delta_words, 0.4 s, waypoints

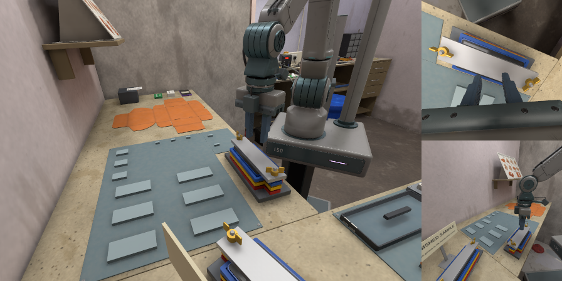R 111 246 481, 0 100 0, 70 0 -71, 34. Base. Camera 371, -2 47 88, 100 4 0

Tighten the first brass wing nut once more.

R right 9 down 1 near 28 ccw 49 B500500500
